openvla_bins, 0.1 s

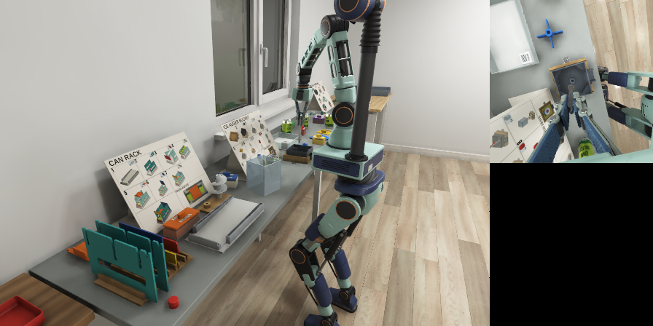R 308 -229 1729, 0 94 35, 87 17 -45, 9. Base. Camera 620, -2 -94 -35

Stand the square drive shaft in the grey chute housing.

129 138 132 128 128 128 0 128 128 128
